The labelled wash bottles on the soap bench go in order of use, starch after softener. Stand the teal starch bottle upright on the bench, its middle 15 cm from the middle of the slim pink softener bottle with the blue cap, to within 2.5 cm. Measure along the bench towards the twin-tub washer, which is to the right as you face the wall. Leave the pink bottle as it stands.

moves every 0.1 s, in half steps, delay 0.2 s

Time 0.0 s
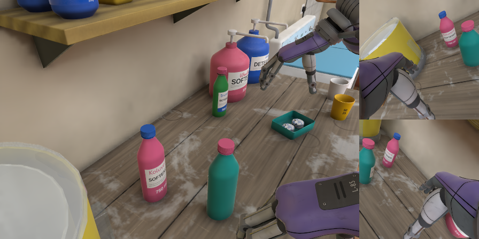C534 R566576397500600500404500528096t515488623i521606624m504606625r487607622e644570422 L533579295500600500596500472096t515512623i521394624m504394625r487393622e557553215

hold
R500494500500498500500t500506501i500494501m500494500r500494500
R499484498500494500500t500511501i500489501m500488500r500488500
R492474491500490500500t500511501i500488501m500488500r500488500
R482464480500488500500t500512500i500488500m500488500r500488500
R465464465501486502500t500502500i500499500m500499500r500494500
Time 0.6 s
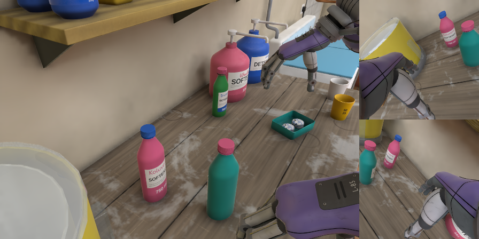C534 R566574397500600500403500525085t515497624i521596626m504597625r487597622e643570422 L533579295500600500596500472096t515512623i521394624m504394625r487393622e557553215

R449472447501484502500t500512500i500495500m500497500r500495500e434482486
R439482435498482501500t500503500i500498500m500497500r500498500e426480479
R435490430498482501500t500504500i500497500m500495500r500497500e423492474
R433498427501482502500t500501500m500499500
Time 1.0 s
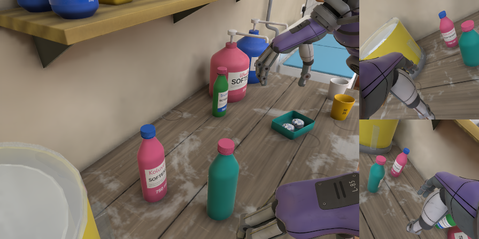C534 R557567388499600500401499514068t515507625i521589626m504591625r488588622e630567419 L533579295500600500596500472096t515512623i521394624m504394625r487393622e557553215

R433500427501480502500t501515499i500492500m500497500
R430500426499480503500t500501500i500499500
R431502428499482503500t500504500i500497500m500496500
R434504431499482503500t499492500i500502500m500499500
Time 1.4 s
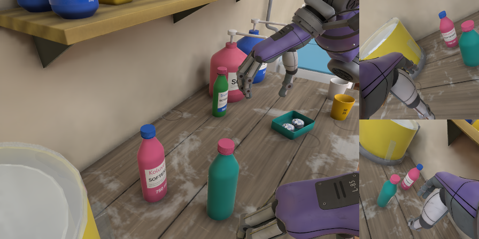C534 R543566371499600500400499499055t516515624i521583626m504587625r488586622e613565412 L533579295500600500596500472096t515512623i521394624m504394625r487393622e557553215

R434510428499482503500t500495500
R445518441499484503500
R459526455499484503500
R474530471499486503500
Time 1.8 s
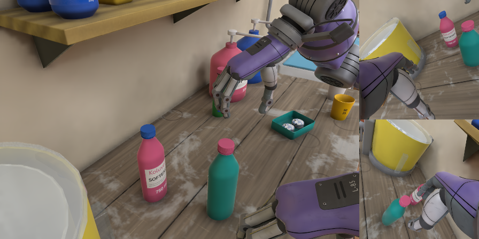C534 R528568356498600499401498485060t515509624i521585626m504585625r488586622e599564402 L533579295500600500596500472096t515512623i521394624m504394625r487393622e557553215

R488526489499490503500
R496516498
R500506500
hold
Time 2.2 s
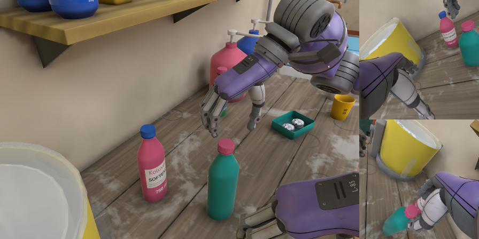C534 R523573351497600499403497476061t515509625i521585626m504585625r488586622e595567398 L533579295500600500596500472096t515512623i521394624m504394625r487393622e557553215

hold
R500502500i500501500m500499500
R500506500t500505500i500497500m500495500r500495500
R500514500
R497528499i500496500m500495500r500495500
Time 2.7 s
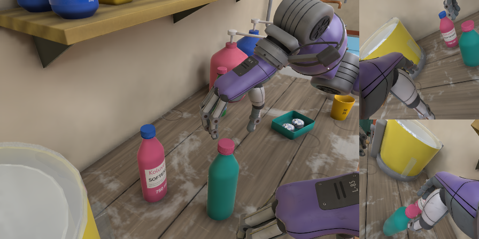C534 R523574351496600499403496476061t515509625i521585626m504584625r488586622e595568398 L533579295500600500596500472096t515512623i521394624m504394625r487393622e557553215

R497538499500498500500t500504500i500496500m500496500r500495500
R497540499t500504500i500496500
R500536500r500495500
R500526500t501515498i500491499m500495499r500495500
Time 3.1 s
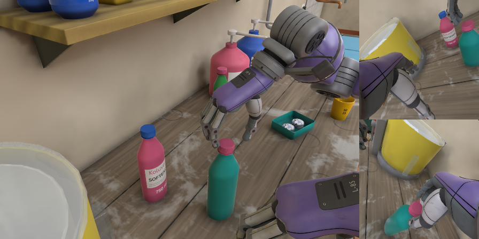C534 R523581351497600499403496476049t515515625i521580626m504578625r488579622e596571399 L533579295500600500596500472096t515512623i521394624m504394625r487393622e557553215

R500518500t500503500i500495500m500495500r500496500
Rt499503500i500494500m500495500r500495500
R500504500t499501500i500495500m500501500r500495500
Rt500503500i500494500r500495500
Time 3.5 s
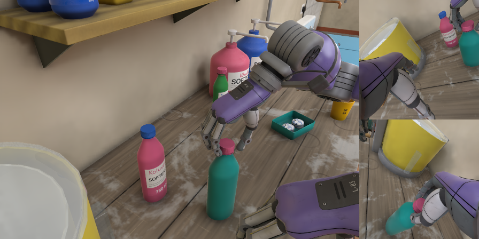C534 R523586351496600499403496476035t516523624i521573626m504574625r488573622e597574400 L533579295500600500596500472096t515512623i521394624m504394625r487393622e557553215

Rt500503500i500499500r500495500
Rt500503500r500495500
Rt500503500r500495500
Rt500503500r500495500
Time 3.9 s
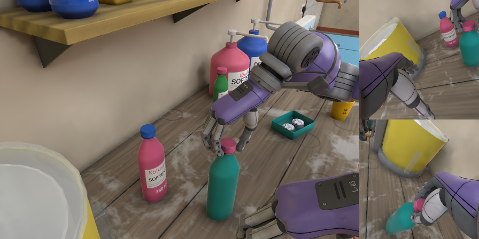C534 R522586351496600499403496476032t515525624i521570626m504575625r488567622e597575400 L533579295500600500596500472096t515512623i521394624m504394625r487393622e557553215

Rt500503500r500495500
Rt500503500r500495500
Rt500503500r500494500
Ri500496499m500499500r500503500
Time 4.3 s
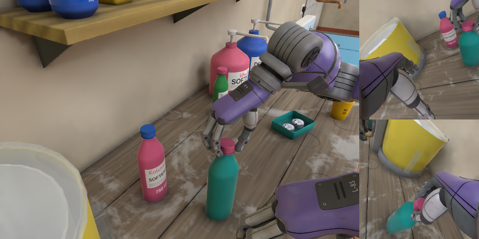C534 R522586351497600499403496476029t515529624i521571626m504575625r488560622e597575400 L533579295500600500596500472096t515512623i521394624m504394625r487393622e557553215

Rt501515495i500488497m500495499r500509500
R500498500t503527489i499481495m500492498
R500492500500502500500t503529488i499481494m500492498
R498484504500504500500t502520493i499485496m500494499
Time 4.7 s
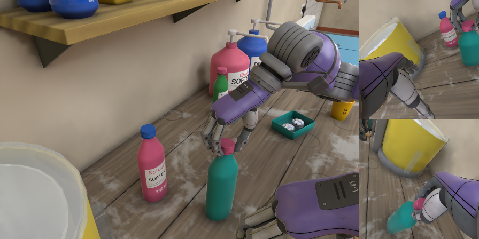C534 R523586351497600499403496476025t516532624i521570625m504574625r488564622e597575400 L533579295500600500596500472096t515512623i521394624m504394625r487393622e557553215

R494474513500508500500t502523491i499482495m501491498r500499499
R490470525500512500500t503526489i499480494m501490497
R482472543501516502500t503530486i499479493m501489496
R476482559501520502500
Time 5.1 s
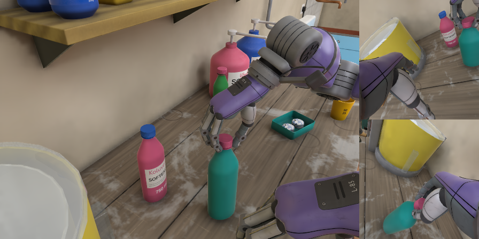C534 R522584352497600499402497479024t515533624i521569625m504574625r488567622e597573400 L533579295500600500596500472096t515512623i521394624m504394625r487393622e557553215

R470490572500522500500t504531486i498478493m500488496r500499500
R465494582500522500500
R465496585501524502500
R465496585501526502500
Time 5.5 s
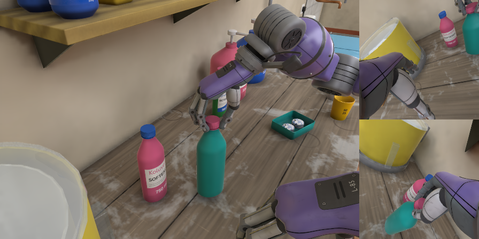C534 R516580366497600499400497495023t515533624i521568625m504573625r488565621e597570401 L533579295500600500596500472096t515512623i521394624m504394625r487393622e557553215

R465496585501524502500
R468496576501522502500
R473500565501522502500
R478502550501518502500
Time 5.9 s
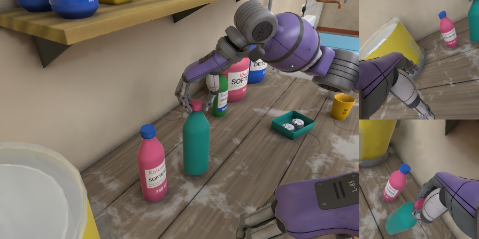C534 R508581385497600500401497513023t515533624i521568626m503573625r488565621e597568401 L533579295500600500596500472096t515512623i521394624m504394625r487393622e557553215

R486504530503514501500
R493504514503512501500
R499502506
hold
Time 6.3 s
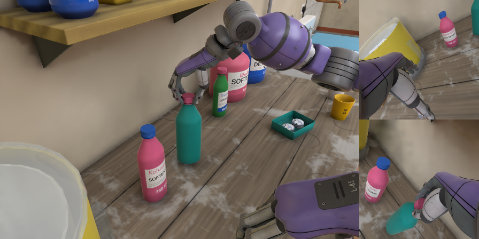C534 R504582395498600501403497526023t515533624i521568626m503573625r488565621e596566399 L533579295500600500596500472096t515512623i521394624m504394625r487393622e557553215

hold
hold
hold
hold
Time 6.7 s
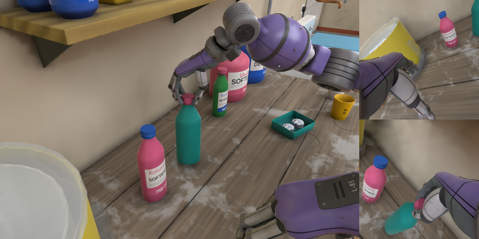C534 R504583395497600501404497528023t515533624i521568626m503573625r488565621e596566399 L533579295500600500596500472096t515512623i521394624m504394625r487393622e557553215

R501494497
hold
hold
hold
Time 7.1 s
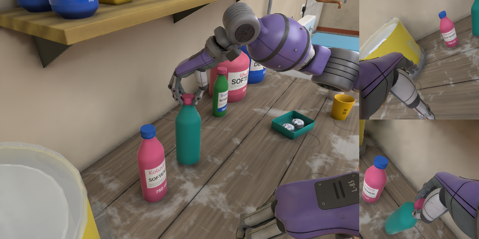C534 R504583395497600501404497528023t515533624i521568626m503573625r488565621e596566399 L533579295500600500596500472096t515512623i521394624m504394625r487393622e557553215

R502498499t503530486
R502502499
R500508500
R500508500
R503508501
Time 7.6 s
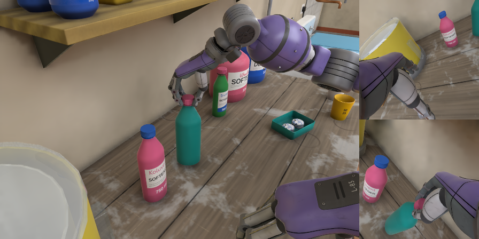C534 R504584395497600501404497527023t515533624i521568626m503573625r488565621e596567399 L533579295500600500596500472096t515512623i521394624m504394625r487393622e557553215

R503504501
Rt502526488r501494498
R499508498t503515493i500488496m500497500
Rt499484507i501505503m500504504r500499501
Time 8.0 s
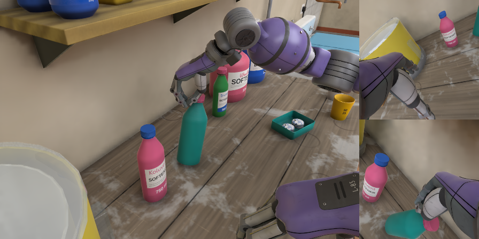C534 R504585395497600501404496528000t516550617i520557623m504563622r487565621e597568400 L533579294500600500596500472096t515512623i521394624m504394625r487393622e557553215

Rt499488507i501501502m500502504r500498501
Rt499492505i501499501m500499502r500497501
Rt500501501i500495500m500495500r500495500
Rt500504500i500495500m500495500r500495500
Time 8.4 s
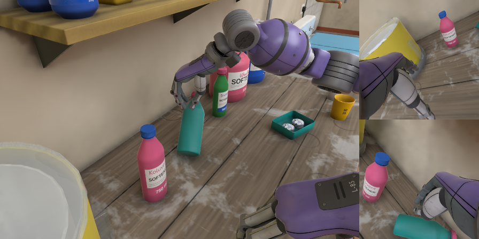C534 R504586395497600501404497528007t515540624i521560625m504564625r488562621e596568400 L533579295500600500596500472096t515512623i521394624m504394625r487393622e557553215

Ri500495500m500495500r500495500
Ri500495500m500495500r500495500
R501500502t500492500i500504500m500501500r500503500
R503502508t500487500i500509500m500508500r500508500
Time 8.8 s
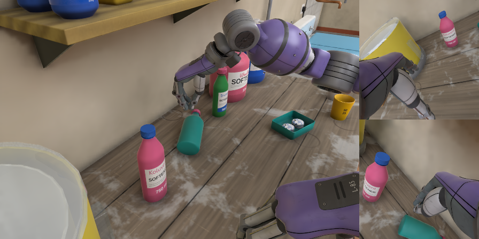C534 R504586395497600501404497528000t515542624i521554626m504558625r488555622e596568400 L533579295500600500596500472096t515512623i521394624m504394625r487393622e557553215

R504508517501502502500t500483500i500513499m500513500r500513500
R505514530501502504500t500482500i500517500m500514500r500515500
R508520545t500482500i500519500m500515500r500517500
R512526559501502504500t500482500i500519500m500517500r500520500
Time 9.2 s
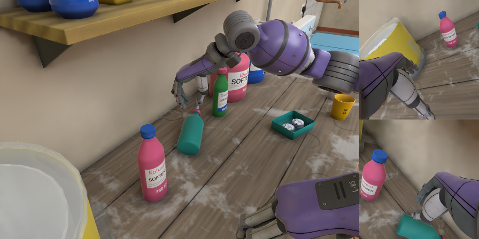C534 R504587397496600502404496528023t515528625i521564625m504567625r488565622e597569401 L533579295500600500596500472096t515512623i521394624m504394625r487393622e557553215

R514534569t500482500i500518500m500518500r500516501
R516538573501502504500t500482500i500518500m500518500r500517500
R514546569501502504500t500484500i500516500m500518500r500518499
R514554565502502503500t500486498i500510499m500515500r500512499
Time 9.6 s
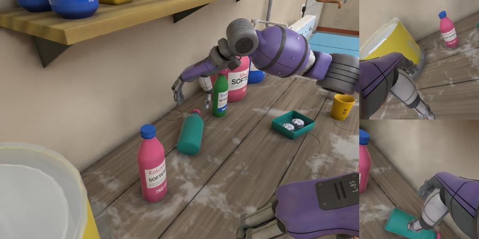C534 R507593411493600502405493529069t515505625i521589626m504589626r488588622e603572405 L533579295500600500596500472096t515512623i521394624m504394625r487393622e557553215

R511556550502502503500i500507498r500508500
R507552533r500505500
R503542519
R500530507
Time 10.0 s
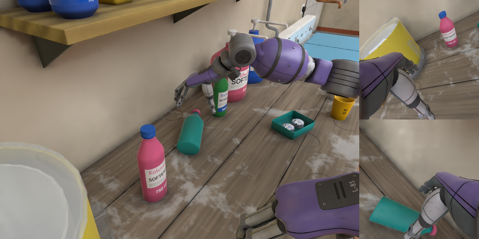C534 R509605423491600503405490530096t515488623i521601626m504606626r488605622e609577409 L533579295500600500596500472096t515512623i521394624m504394625r487393622e557553215

R501520502
hold
hold
hold
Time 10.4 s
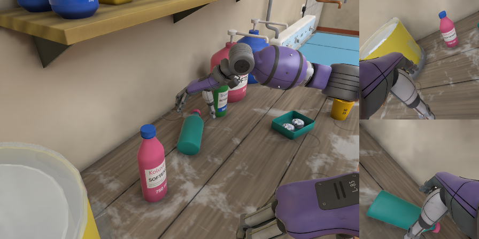C534 R510611425491599503405490531096t515488623i521602625m504606626r488607622e610580409 L533579295500600500596500472096t515512623i521394624m504394625r487393622e557553215

hold
R499500498e503484505
Re505472508
Re508466509
Re507466507
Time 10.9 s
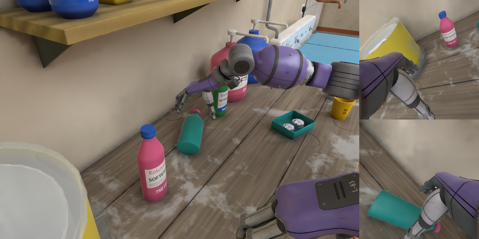C534 R509611425491600503405490530096t515488623i521602625m504606626r488607622e610579410 L533579295500600500596500472096t515512623i521394624m504394625r487393622e557553215

Re506468506
Re505470504
Re502466503
Re501464502
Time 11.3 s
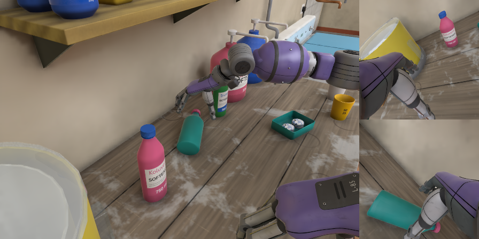C534 R510611425491599504405490531096t515488623i521602625m504607626r488607622e612571411 L533579295500600500596500472096t515512623i521394624m504394625r487393622e557553215

Re502464499
Re499466498
hold
hold
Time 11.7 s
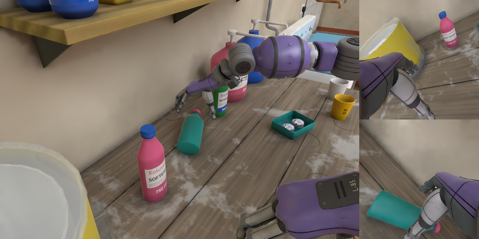C534 R509611425490599503405490531096t515488623i521602625m504607626r488607622e612564411 L533579295500600500596500472096t515512623i521394624m504394625r487393622e557553215

hold
hold
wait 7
R501506502
R499514503
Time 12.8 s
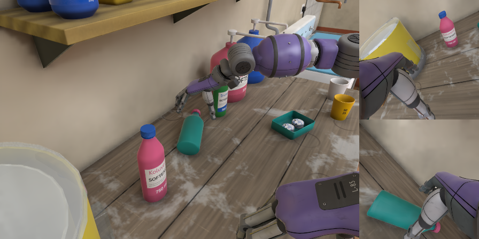C534 R509611425491599503405490531096t515488623i521602625m504607626r488607622e612562411 L533579295500600500596500472096t515512623i521394624m504394625r487393622e557553215

R498526501500502500500e496504498
R497536499e493508497
R497544502e498516497
R495550503e492524495
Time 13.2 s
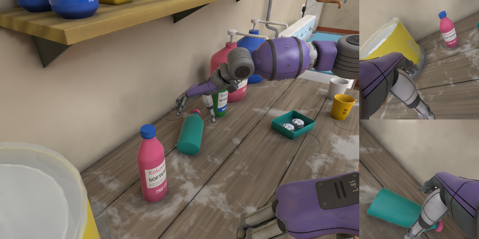C534 R509615425491599503406490531096t515488623i521602625m504607626r488607622e612562411 L533579295500600500596500472096t515512623i521394624m504394625r487393622e557553215

R495542503499500503500e493518497
R498534501t500508502i500499500m500497500r500497500
R498522501t500510502i500497500m500495500r500495500
R497516499i500499500r500495500
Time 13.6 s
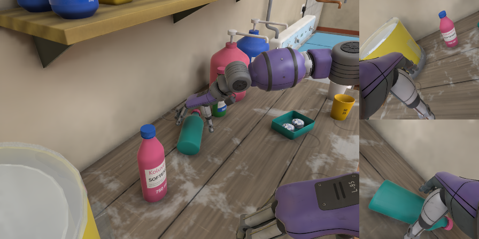C534 R508625426490599503406489531096t515488623i521602625m504606626r488607622e610566410 L533579295500600500596500472096t515512623i521394624m504394625r487393622e557553215

Rt500505500m500496500r500495500
R500502500t500503500m500496500r500495500
Rt500503499i500504498m500496499r500495500
Rt500504500i500508498m500496500r500495500
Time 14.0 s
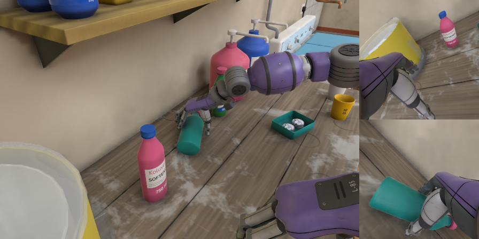C534 R508627426490599503406489531084t515498625i521595627m504601626r488600622e609568410 L533579295500600500596500472096t515512623i521394624m504394625r487393622e557553215

Rt500504500m500495500r500495500
Rt500505500m500495500r499500500
Ri500503499m500495500r500501500
Rt500504500m500499500
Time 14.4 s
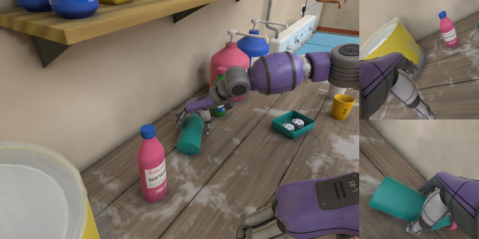C534 R508627426489599503406489531081t515503625i521602625m504595625r488595621e609568410 L533579295500600500596500472096t515512623i521394624m504394625r487393622e557553215

Rt500504500
Rt500504500
Rt500504500
Rt500504500
Rt500511500i500494502m500496500r500498500
Rt501524497i500486503m500491500r500496500
Rt502535492i500480503m500487499r500494501
Rt502532493m500486499r500493501
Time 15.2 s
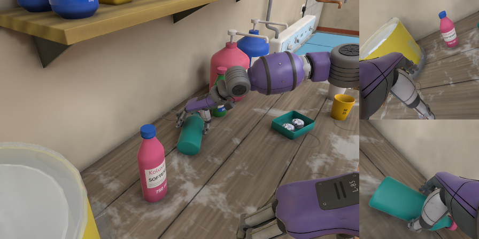C534 R508627426490599503406489531072t515510625i521601626m504594625r488596621e609568410 L533579295500600500596500472096t515512623i521394624m504394625r487393622e557553215

R498502501t502533492i500487501m500484499
R498502501
Rt502534491i500489501
Rm501486498
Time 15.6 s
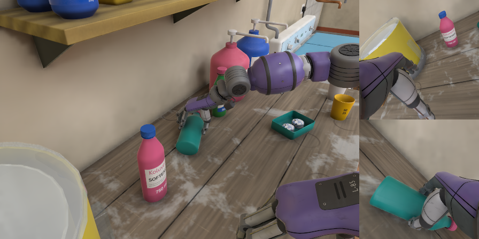C534 R508627426489599503406489531064t516513625i521592628m504593625r487594622e609568410 L533579295500600500596500472096t515512623i521394624m504394625r487393622e557553215

hold
hold
R502498496
R510494489501502497500
R519492478499506498500
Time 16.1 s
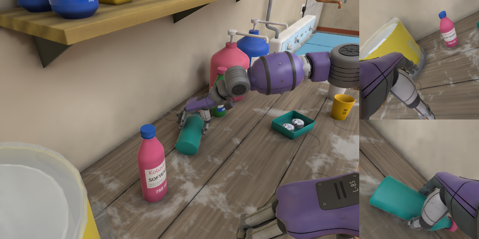C534 R508627426489599503406489531064t516513624i521591628m504592625r487593622e609568410 L533579294500600500596500472096t515512623i521394624m504394625r487393622e557553215

R530492466500512500500
R544492454500520500500t500535492
R554492443500524500500
R557492441500526500500
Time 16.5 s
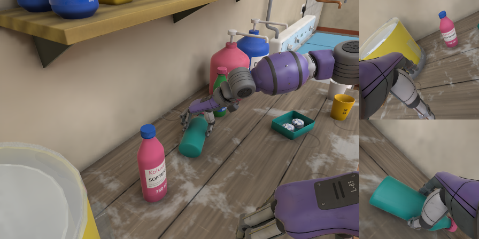C534 R512627422491599504407490536063t517513624i521591628m504592625r487593622e613566412 L533579295500600500596500472096t515512623i521394624m504394625r487393622e557553215

R557494441500528500500
R547490451500526500500
R536494460499524498500
R523498473499522498500
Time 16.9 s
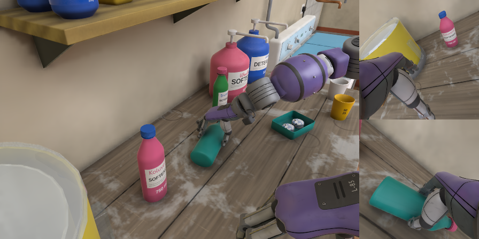C534 R524627409491599506416489553064t516513625i521591628m504592625r487593622e620565416 L533579295500600500596500472096t515512623i521394624m504394625r487393622e557553215

R513502487500516500500
R506500494
R502498499500502500500
hold
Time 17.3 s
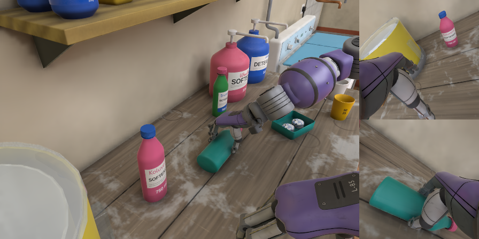C534 R530627403492599507426490566064t516512625i521590628m504591625r487593622e620565415 L533579295500600500596500472096t515512623i521394624m504394625r487393622e557553215

hold
Rt499535491i500491501r501496500
hold
R500500500
R502504499t500527495i500494501m500490499r500497500
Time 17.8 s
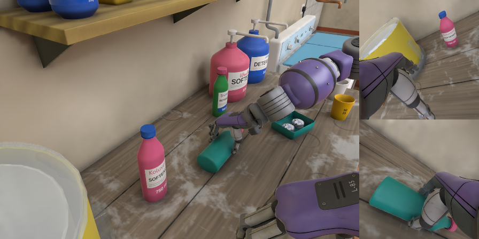C534 R530627403492599507426490567064t516512625i521591628m504591625r488593622e619565415 L533579295500600500596500472096t515512623i521394624m504394625r487393622e557553215

R502504499t500509499i500498500m500497500r500499500
Rt501499500i500501500m500501500r500500501
R500504500t500499500i500501500r500501500
Rt500499500m500502500r500502500
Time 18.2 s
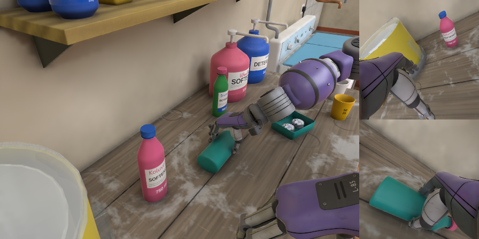C534 R530627403492599507426489567065t515512625i521591628m504593625r488594622e619565415 L533579294500600500596500472096t515512623i521394624m504394625r487393622e557553215

Rt500499500m500502500r500503500
Rt500495499i500503499m500506500r500506500
Rt500487499i500508498m500507500r500508500
Rt500486500i500513497m500504500r500504499
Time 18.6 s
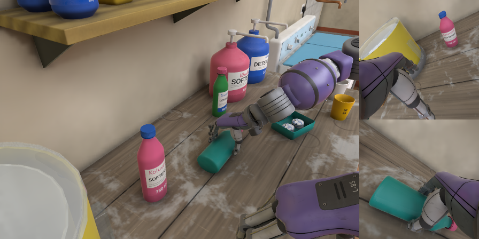C534 R530628403492599507426489567070t515508624i521593628m504595625r488597622e619565415 L533579294500600500596500472096t515512623i521394624m504394625r487393622e557553215

Rt500492500m501500500r500500499
R500500500498500501500m500497500r500497500
R501500502492498503500t500501500r500497500
R503500505486498507500r500497500
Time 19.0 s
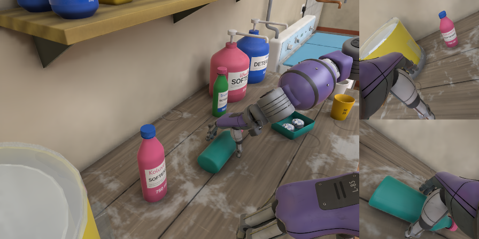C534 R530628403492599507426490567092t515495624i521604624m504600625r488601622e619565415 L533579295500600500596500472096t515512623i521394624m504394625r487393622e557553215

R504498507482496512500
R505498508477494515500
R505498511472494516500
R507500514469494518500i500499501e550502515
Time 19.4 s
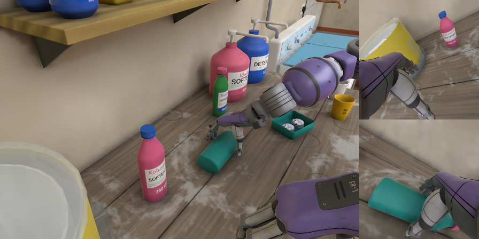C534 R531628403486599495425492566091t515496624i521606624m504598625r488598622e624566417 L533579295500600500596500472096t515512623i521394624m504394625r487393622e557553215

R507500514467494519500i500498501
R508500512470494517500i500496501
R508500512472494516500i500496501
R505500511472494516500t500504500i500497500m500497500r500497500
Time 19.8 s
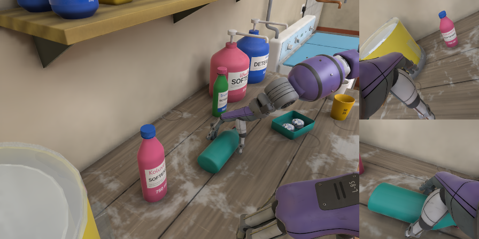C534 R532627405474592472423497563090t515496624i521604625m504598625r488598622e634567420 L533579295500600500596500472096t515512623i521394624m504394625r487393622e557553215

R503500508478496514500t500506500i500495500m500495500r500495500
R503502505483498511500t500506500i500495500m500495500r500495500
Rt500506500i500495500m500495500r500495500
R501500502t500506500i500495500m500495500r500495500
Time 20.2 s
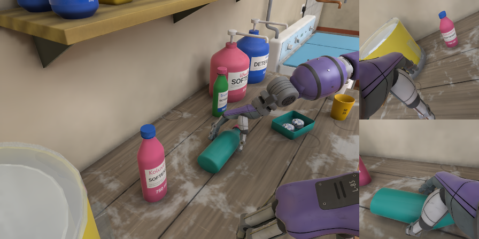C534 R532627407466583456420500561082t515500624i521599625m504595625r488595622e641569422 L533579295500600500596500472096t515512623i521394624m504394625r487393622e557553215

Rt500506500i500495500m500500499r500495500
Rt500505500i500495500m500501500r500501500
Rt500505500i500495500r500502500
Rt500505500i500495500
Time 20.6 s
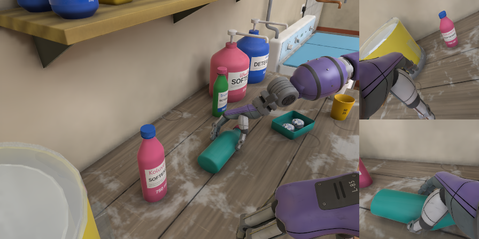C534 R532627407465581453420500560069t515508624i521591625m504591625r488590621e642570422 L533579295500600500596500472096t515512623i521394624m504394625r487393622e557553215

Rt500500501i500499500
Rt501513499i500493500m500496499r500498500
Rt502527496i500485500m500492500r500496500
Rt503536491i500478498m500489499r500494500
Rt502534492m500489499r500494500
Rt502535491i499476497m500487498r500494500
